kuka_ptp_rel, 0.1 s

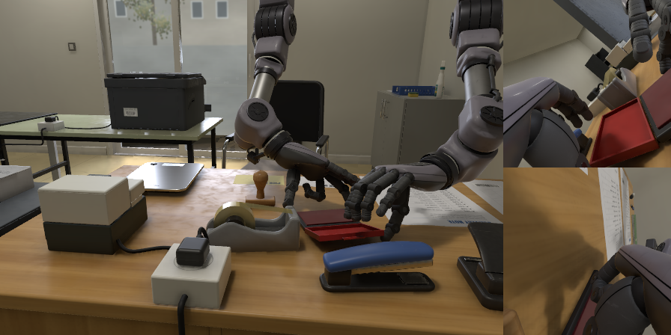R joints 9 -4 35 -122 57 -2, 385 -2 10, 53 37 -76, -62 78 -6, 67, tips 15 -3 123, 22 42 63, 5 118 124, -20 145 97, -45 123 84. L joints 4 4 55 108 -41 -133, 463 109 39, 56 -28 -78, -51 62 -59, 63, tips 15 -8 124, 24 -86 126, 5 -86 125, -14 -86 122, -36 -86 109. Torso joints 658. Camera 1015 158 283, -87 -41 -28, -43 90 0

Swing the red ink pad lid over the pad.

R: GRIP(51.9)
L: PTP_REL {A1 -0.94, A2 -0.16, A3 2.70, A4 -2.72, A5 0.17, A6 3.54}
L: GRIP(63.6)
